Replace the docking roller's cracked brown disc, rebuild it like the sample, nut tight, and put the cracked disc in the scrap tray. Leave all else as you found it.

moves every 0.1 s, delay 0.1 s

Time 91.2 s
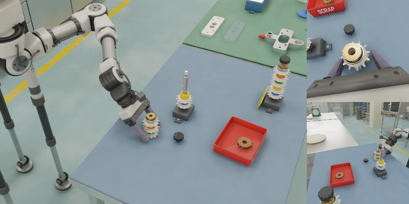C541 R501728478558576470454500411078e446674583

R500500500500500500460
R500500500500500500460
hold
R500500500500500500460
R500500500500500500460
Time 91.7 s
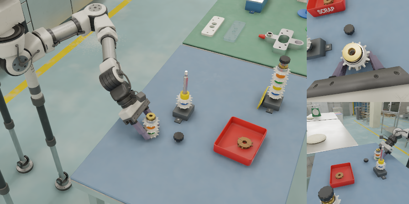C541 R502728478558576470454500411059e446674583

R500500500500500500490
R500500500500500500490
R500500500500500500490
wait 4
R500494500
R500488501
R501480502
R503474505e494482504
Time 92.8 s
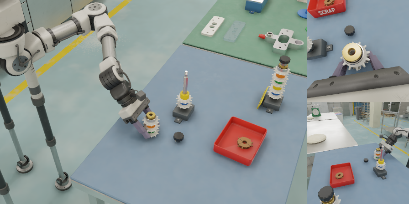C541 R502726478558576470454500411058e446673583

R507469510
R510466515
R513463518
R514460519
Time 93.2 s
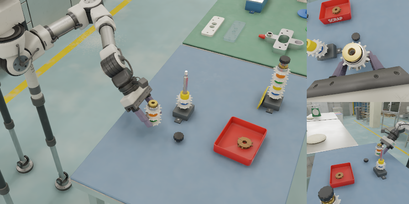C541 R504714482558576470454500411058e442666585

R514458520
R514459520
R514459520
R514459520
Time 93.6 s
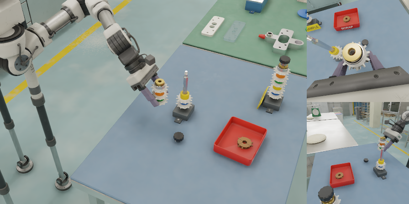C541 R510698490558576470454500411058e437659589

R514459520
R515461520
R518469517
R523478514
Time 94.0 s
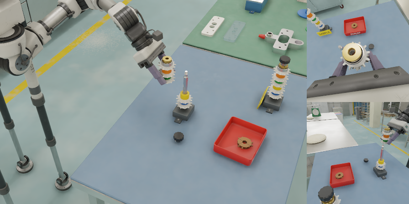C541 R515681498558576470454500411058e433655590

R529491510
R533500507500500499500
R527505504
R518503502
